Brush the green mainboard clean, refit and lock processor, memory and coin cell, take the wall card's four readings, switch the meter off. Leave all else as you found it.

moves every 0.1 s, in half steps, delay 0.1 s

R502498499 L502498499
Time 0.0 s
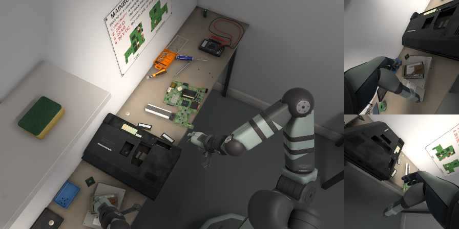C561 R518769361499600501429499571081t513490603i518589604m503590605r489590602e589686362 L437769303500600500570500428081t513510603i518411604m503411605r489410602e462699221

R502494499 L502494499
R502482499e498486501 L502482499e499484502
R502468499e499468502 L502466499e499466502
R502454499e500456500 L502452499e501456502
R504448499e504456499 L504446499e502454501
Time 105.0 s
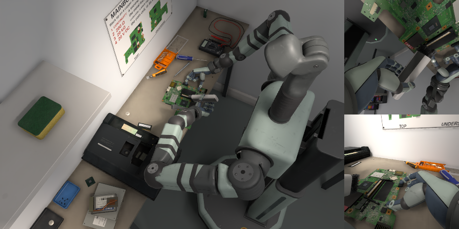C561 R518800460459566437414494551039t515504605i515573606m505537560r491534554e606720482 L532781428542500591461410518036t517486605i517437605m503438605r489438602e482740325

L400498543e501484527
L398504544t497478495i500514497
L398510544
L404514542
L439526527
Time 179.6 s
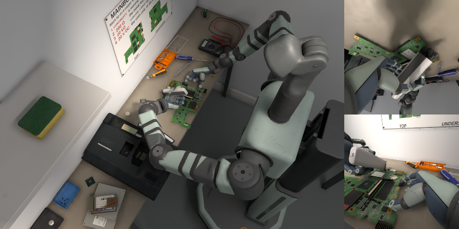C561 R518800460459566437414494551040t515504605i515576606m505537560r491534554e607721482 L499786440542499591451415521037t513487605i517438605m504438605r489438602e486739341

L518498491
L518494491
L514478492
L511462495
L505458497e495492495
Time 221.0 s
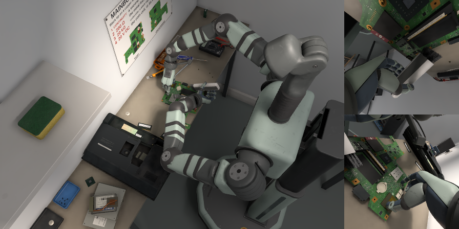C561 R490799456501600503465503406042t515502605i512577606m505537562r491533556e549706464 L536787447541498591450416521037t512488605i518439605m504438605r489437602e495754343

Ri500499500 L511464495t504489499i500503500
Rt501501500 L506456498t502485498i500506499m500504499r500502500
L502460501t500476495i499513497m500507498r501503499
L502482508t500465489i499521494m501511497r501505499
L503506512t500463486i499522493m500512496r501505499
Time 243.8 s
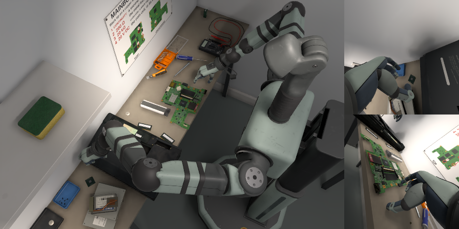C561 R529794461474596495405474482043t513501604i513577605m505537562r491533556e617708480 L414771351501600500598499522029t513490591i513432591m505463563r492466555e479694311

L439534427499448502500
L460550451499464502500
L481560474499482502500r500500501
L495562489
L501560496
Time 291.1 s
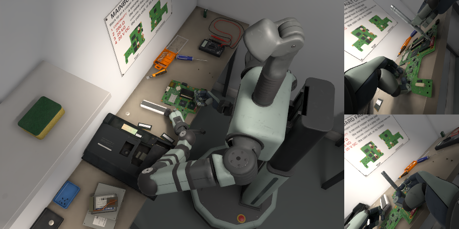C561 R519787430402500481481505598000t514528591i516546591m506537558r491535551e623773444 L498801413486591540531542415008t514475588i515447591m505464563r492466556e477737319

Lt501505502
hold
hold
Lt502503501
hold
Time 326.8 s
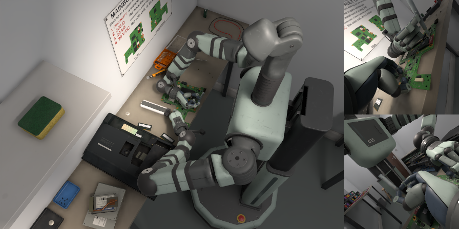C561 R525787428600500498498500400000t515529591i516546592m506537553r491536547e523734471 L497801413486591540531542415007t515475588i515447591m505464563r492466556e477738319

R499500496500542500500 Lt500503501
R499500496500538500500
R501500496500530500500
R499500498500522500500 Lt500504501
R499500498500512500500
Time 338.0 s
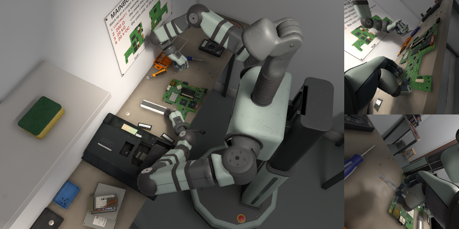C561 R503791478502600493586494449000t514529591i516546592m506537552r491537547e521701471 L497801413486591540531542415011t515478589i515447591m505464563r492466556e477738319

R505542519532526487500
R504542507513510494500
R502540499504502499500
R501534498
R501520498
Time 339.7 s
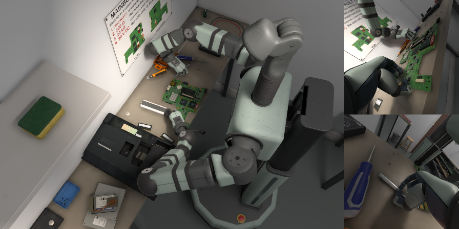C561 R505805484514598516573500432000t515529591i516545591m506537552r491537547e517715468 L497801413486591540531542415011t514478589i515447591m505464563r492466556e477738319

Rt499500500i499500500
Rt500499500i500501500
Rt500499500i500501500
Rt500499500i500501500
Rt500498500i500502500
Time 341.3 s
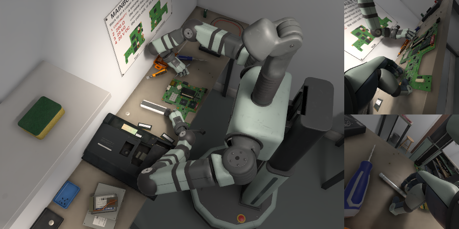C561 R505805484514598515573500432022t514514590i514559591m505537562r492534555e518716468 L497801413486591540531542415011t514478589i515447591m505464563r492466556e477738319

hold
Rt499501500
Rt500503500
Rt499502500i500498500
Rt499503500i500496499m501500497r500500498
Rt500502500i500497499
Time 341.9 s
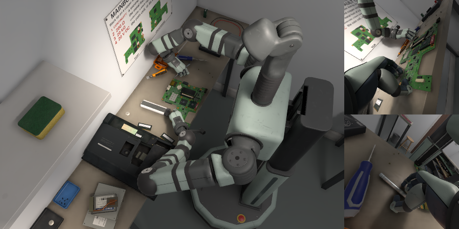C561 R505805484514598515573500432017t514518590i514559591m505537562r492534555e517716468 L497801413486591540531542415011t514478589i515447591m505464563r492466556e477738319

Ri500501500m500500501r500500501 Lt501505501
Rt501501500r500500501
hold
hold
hold
Rt500500501
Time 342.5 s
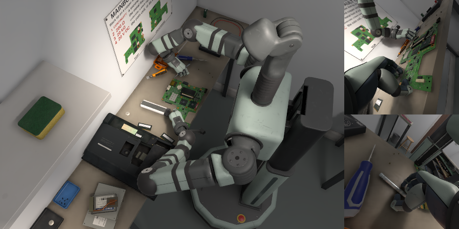C561 R505805484514598515573500432015t514520590i514558591m505537563r492534555e517716468 L497801413486591540531542415011t515479589i515447591m505464563r492466556e477738319

hold
hold
hold
hold
hold
Rt499500500 Lt500504501
hold
hold
hold
Rt500499500
hold
hold
hold
hold
hold
hold
hold
hold
hold
hold
hold
hold
hold
hold
Rt500500501
hold
hold
Rt499499501
hold
hold
hold
hold
hold
Rt500499500
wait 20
Rt500500501
hold
hold
hold
hold
hold
hold
hold
Rt500499500
hold
hold
hold
hold
hold
hold
hold
hold
hold
R504482499 L501480496
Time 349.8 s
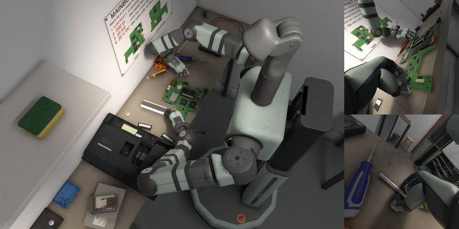C561 R505805484514598515573500432015t514520590i514558591m505537563r492534555e518716468 L497801413486591540531542415011t515479589i515447591m505464563r492466556e477738319

R504462499 L501456496e493472488
R501448498 L502440499t500498501e491462490
R503442497e500454494 L502442499t500493501e490458494
R503442497t500501500e502450491 L502462499t500492500e495470495
R504448499e502456491 L501486498
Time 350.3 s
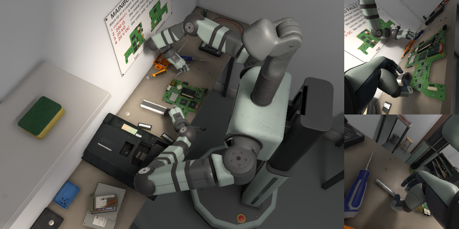C561 R505795484514598515573500432015t514519591i514558591m505537563r492534555e519707469 L498791413486591540531542415012t515480590i515447591m505464563r492466556e475731317

R503468497 Lt500497500
hold
hold
hold
B499499500
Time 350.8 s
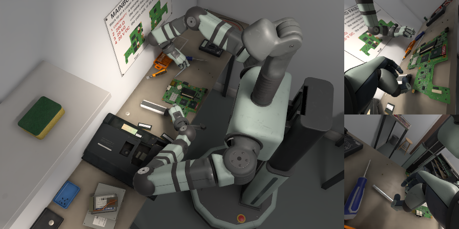C561 R505788484514598515573500432015t514520591i514558591m505537563r492534555e520701469 L497789413486591540531542415006t515474590i515447591m505464563r492466556e475729316

B495492497
B487480493
B478467489
B472460487
B471459486
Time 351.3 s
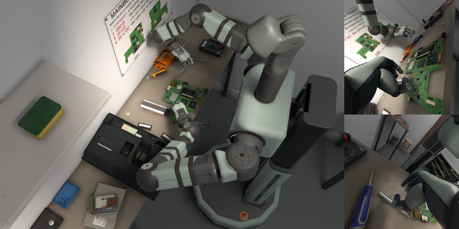C561 R513788490515598516572500431015t514520591i514558591m505537563r492534555e529701475 L504790419487590540530543415006t515474590i515447591m505464563r492466556e481729324

B476465488
B484476492
hold
R492498492501500498500
hold
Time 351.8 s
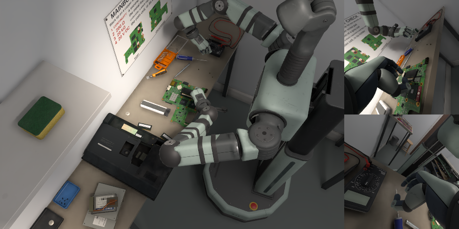C561 R534789505514598514570500428015t514520591i514558591m505537563r492534555e547701488 L523789435487591540526542413006t515474590i515447591m505464563r492466556e494729339

hold
hold
hold
hold
hold
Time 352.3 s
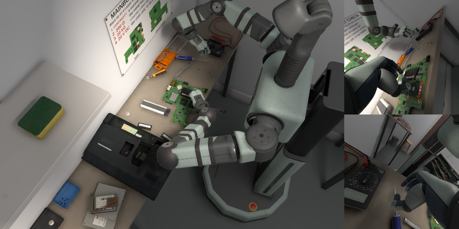C561 R532789504515598515570500428015t514520591i514558591m505537563r492534555e546701488 L521789434488591540527542413006t515474590i515447591m505464563r492466556e494729338

hold
hold
R502498499499496502500 L498498494498498501500t500502500i500499500
R496496501490482509500t500504500i500497501 L483496474489490505500t499505500i499495500
R490492501480464518500t500505500i500495501 L464492452478482510500t499508500i499492500
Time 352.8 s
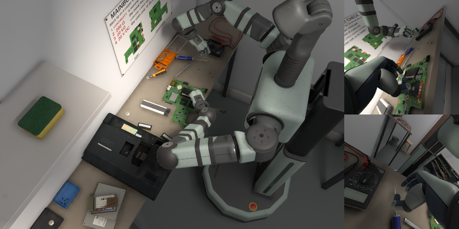C561 R532789504515598514570500429015t514520591i514558591m505537563r492534555e546701488 L521789433488591540527542413006t515474590i515447591m505464563r492466556e494729338

R485490500475452523500i500495500 L457490439474478511500t499510500i499490500
R484490502474448526500e501486498 L457490439474478511500t499508500i499492500e494404518
R485490504472448526500t500502500e508478500 L457494439474478511500e500388554
R485492504470446529500t500501500 L453500440472478512500e511388586
R485492500470442529500t500499499i500497499m500500499 L448504437470476512500e519414594
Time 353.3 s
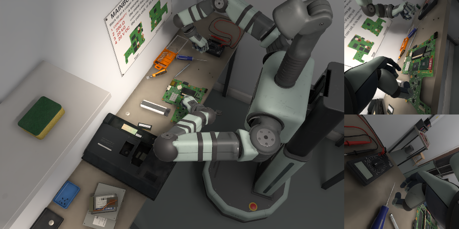C561 R527787505493600494593504463007t514525591i515554592m505537563r492534555e548695488 L510788418474595516540526412023t513485590i513436591m505464563r492466556e493709341

R482492496470440529500t500499500i500499500m500500499 L445508434468474513500
R479490491468432534500t500499500 L438516423465470516500
R476490488463422539500t501503499i501497499m500500499r500500499 L434524414461468517500
R477492483461414541500t501500500i500499500m500500501r500500501 L437526420463470516500e518502566
R480492478462412543500t500501500i500501500r500500501 L449524435468476513500e524496566
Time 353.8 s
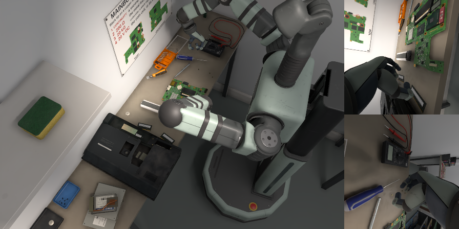C561 R521784502480588456594530517006t514525590i515552592m505537561r491534555e552688489 L493791399462591481558508419024t513486590i513435591m505464563r492466556e497696362

R481492476464412545500 L471516460479486508500e518496545
R485492475467412546500i500501500 Le507500517
R486492473469412548500 L501502496498498501500
R490494472469412548500
R492496471472412549500
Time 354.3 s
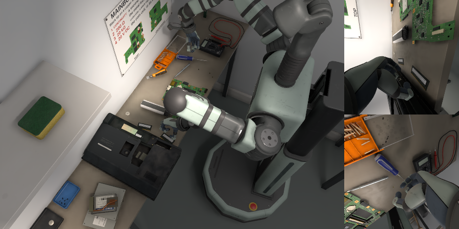C561 R516782496501563423539571559006t514526590i515553592m505537563r491534556e556684490 L486794390459584463567500426024t513486590i513435591m505464563r492466556e501695371

R492494471474414550500
R494494471475412554500
R497496472478414558500
R499496471481416561500
R499496471484418562500
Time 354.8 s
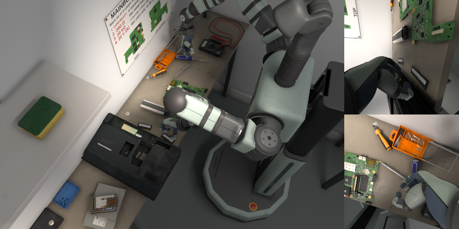C561 R515781489538555425457582538006t514526590i515553592m505537563r491534556e559683493 L486794390460584463567500426024t513486590i513435591m505464563r492466556e501696371

R497496472486420564500
R497498474489420567500
R495498472492422570500
R493498473495428574500
R491500473496430578500
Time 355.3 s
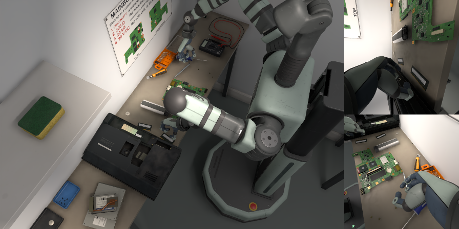C561 R514781483546575452411540479006t514526590i515553592m505537563r491534556e561684495 L486794390460584463567500426024t513486590i513435591m505464563r492466556e501696371

R491502475499432581500
R489504476501436582500
R487504476504444584500
R488504478503456574500
R491502484503466557500
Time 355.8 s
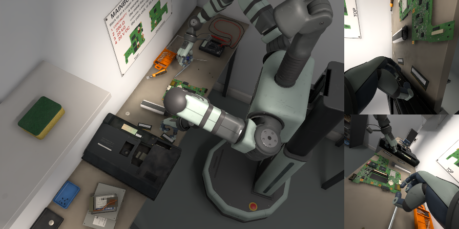C561 R510783477504595470433480428006t514526590i515553592m505537563r491534556e563690499 L486794390460584463567500426024t513486590i513435591m505464563r492466556e501696371

R495500491502480532500
hold
hold
hold
L501522489
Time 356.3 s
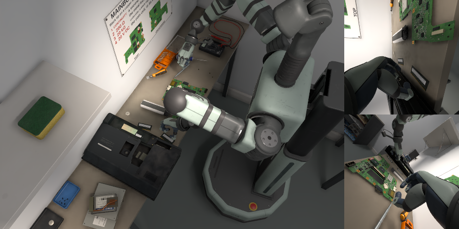C561 R508783475483594470453466419006t514526590i515553592m505537563r491534556e563693501 L486794390460584463567500426024t513486590i513435591m505464563r492466556e501696371

L500542484
L500548484
L502538491
L503520497
R501498498
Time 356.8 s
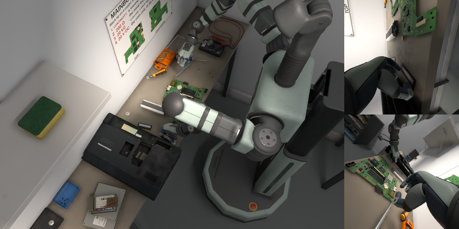C561 R508783475483594470453466419006t514526590i515553592m505537563r491534556e563693501 L485803387460584463567500426024t513486590i513435591m505464563r492466556e499704372

L503504497
hold
hold
L503502497t501501501i500500501
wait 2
L502502508500498500500t502501501
L501502520500496500500
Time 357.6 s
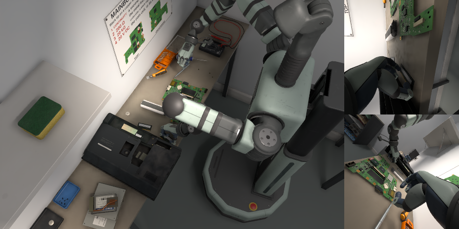C561 R508783475483594470453466419006t514526590i515553592m505537563r491534556e562694501 L485803387459584463567500426024t513486590i513436591m505464563r492466556e499704372

L501502527499494498500i500499501
L501502527499494498500
L501502527500494500500
L500502525500494500500
L498502525502494499500
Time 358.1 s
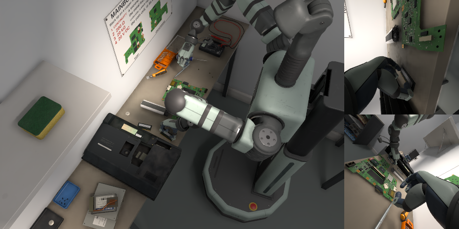C561 R508783475483594470453466419006t514526590i515553592m505537563r491534556e562694501 L485803394461584461570500429024t513486591i513436591m505464563r492466556e501704376

L498502525502494499500t502500500i500499501e512502522
L500502525500494500500e515500527
L500498525500496500500i500500499e514494523
L500482516501504496500e507474502
L501464504502516491500e493450467
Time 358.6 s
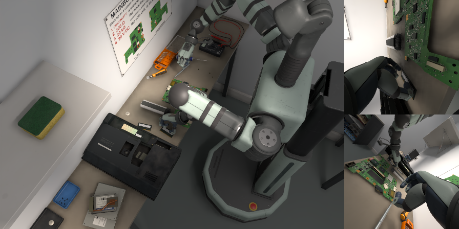C561 R508783475483594470453466419006t514526590i515553592m505537563r491534556e563694501 L484803401463584460574500432024t513486590i513435592m505464563r492466556e504704382

L503468495502534485500t499500500e475440422
L505484495503548479500e463452384
L503490497503556474500e466462364
L501490498505560472500
L502490499507564471500
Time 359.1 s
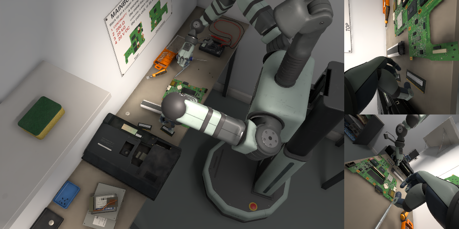C561 R508783475483594470453466419006t514526590i515553592m505537563r491534556e562693501 L485798401466590472548491413024t514486591i513435591m505464563r492466556e498692361

L502490501506570469500
L502488501507576465500
L502488499507580463500
L502490499507580463500
L502492499506568467500
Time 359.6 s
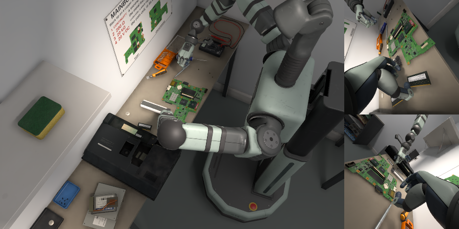C561 R508783475483594470453466419006t514526590i515553592m505537563r491534556e563694501 L486795403483598494483491402024t514486591i513435591m505464563r492466556e497690339

L502494499503554474500
L503496497502532485500
L503498497
L503498497499502498500
hold
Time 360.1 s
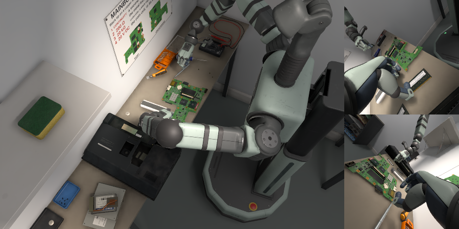C561 R507783475483594470453466419006t514526590i515553592m505537563r491534556e563693501 L486794403500600500444500417024t514486591i513435591m505464563r492466556e495694343

L502500499
L502502499
L503518487501504502500
L507540471501508502500
L507548473500506500500
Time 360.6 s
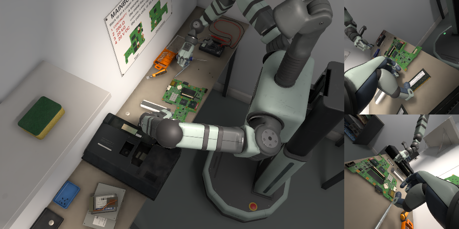C561 R508783475483594470453466419006t514526590i515553592m505537563r491534556e563693501 L486796402500600500443500418024t514486591i513435591m505464563r492466556e495695343

L504544482
L502528493
Le497516497
Li500500501
hold
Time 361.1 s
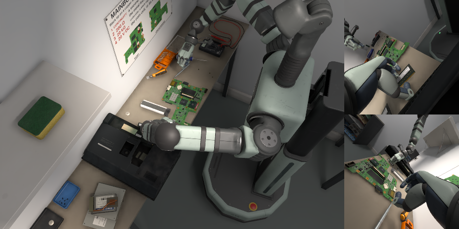C561 R508783475483594470453466419006t514526590i515553592m505537563r491534556e563693501 L487804399500600500441500419024t514486590i513435591m505464563r492466556e494701343

hold
L501506498
L501508498
Li499499502
hold
Li499498502
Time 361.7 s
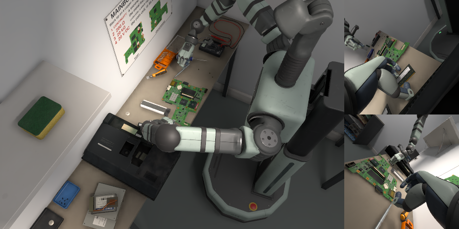C561 R508783475483594470453466419006t514526590i515553592m505537563r491534556e563694501 L487804399500600501441501419024t513486590i514437591m505464563r492466556e494701343

hold
Li500500502
Lt500496500i500504501
L501504496
L501502496i500504501
Lt500497501i500504501
Li500504501
Lt501497500i501504501
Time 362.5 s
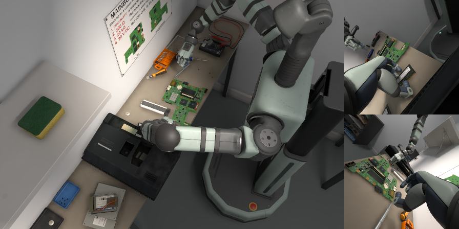C561 R508783475483594470453466419006t514526590i515553592m505537563r491534556e563694501 L487804399500600501441501419018t513482590i514441591m505464563r492466556e494701343

Lt501497500i501504501
Lt500501500i500501500
Lt500498499i500503499m500500498r500500498
Lt500497499m500500497
Lt500496499i500504499r500500497
Li501505499m500500497
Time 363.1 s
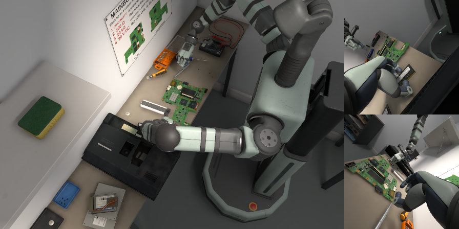C561 R508783475483594470453466419006t514526590i515553592m505537563r491534556e563694501 L487804399500600500441500419015t514480590i514443591m505463561r492466554e494701343

Lm500500497r500500498
Lr500500498
Lm500500497r500500498
hold
Lm500500498r500500498
hold
R501500498 Lm500499498r500499498
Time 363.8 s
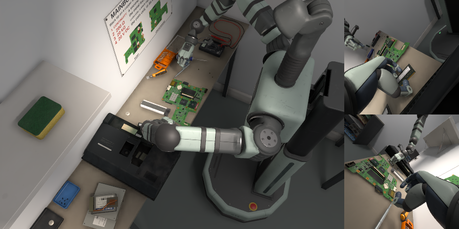C561 R508783475483594470453466419006t514526590i515553592m505537563r491534556e563694501 L487804399500600500441500419015t514480591i514443591m505463555r492466550e494701343

R488508485 L501496496
R472518466 L501484496
R458530451 L499464498
R455540448 L502450501
R469548461 L511446520500498500500
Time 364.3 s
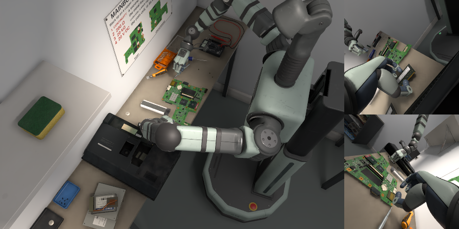C561 R501788468483594470453466419006t514526590i515553592m505537563r491534556e558697498 L487800399500600500441500419015t514480591i515443592m505462554r492465549e494698342

R487550483 L525450545500496500500
R499532496 L538462571500494500500
R502512501 L546476585500492500500
L550484592500490500500
L549490590500490500500
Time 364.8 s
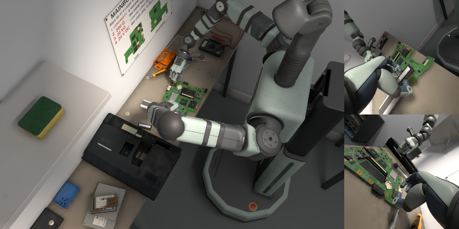C561 R498797465483594470453466419006t514526590i515553592m505537563r491534556e553706496 L495790414500600500445500416015t514480591i515443592m505462554r492465549e497691347

L547494591502490499500e503516559
L547498591502490499500e506520561
L547500591500490500500e509522566
L549504590501490502500
L548512587501490502500
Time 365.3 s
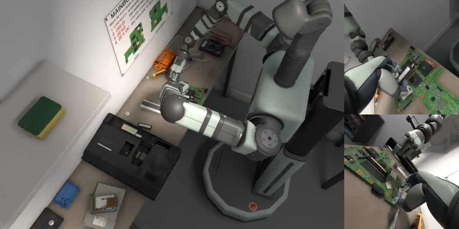C561 R498797465483594470453466419006t514526590i515553592m505537563r491534556e553706496 L508789439500600499453500412015t514480591i515443592m505462554r492465549e499694363

L542518580502492499500
L529532552502494499500
L514544521
R501498496 L504534501
L499514496
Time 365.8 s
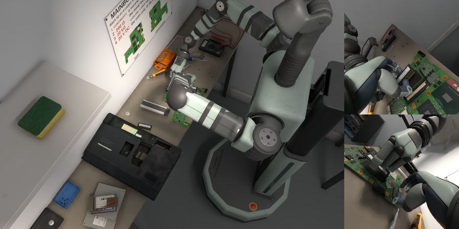C561 R498797465483594470453466419006t514526590i515553592m505537563r491534556e553706496 L516798453500600500458500409015t514480591i515443592m505462554r492465549e503702378

hold
hold
R494512500
R485526498 L501498498
R487530497
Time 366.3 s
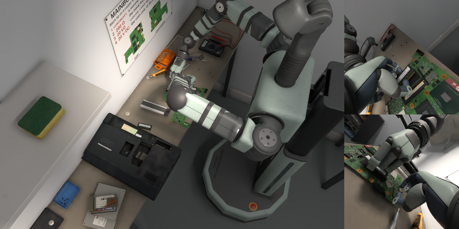C561 R497799465483594470453466419006t514526590i515553592m505537563r491534556e552707496 L516798453500600500458500409015t514480591i515443592m505462554r492465549e502703378

R495524497
R501512498
Rt500499501
hold
Rt501498502
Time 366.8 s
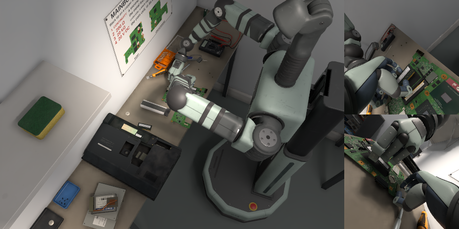C561 R495802465483594470453466419004t514528589i515553592m505537563r491534556e551713495 L516798453500600500458500409015t514480591i515443592m505462554r492465549e502703378

Rt501497502
L499506496501502504500
Rt500496502 L498514494502506506500
L500516494
Rt500495503 L501512496503502503500
L501506498
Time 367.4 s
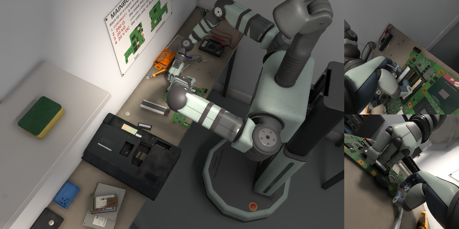C561 R495802465483594470453466419004t515528589i515553592m505537563r491534556e551712495 L515801452497600501455500410015t514480591i515443592m505462554r492465549e502704379

hold
Rt499494503
hold
Lt500498499i501504498
Lt500499500i500501500
Lt500501500i500499500
hold
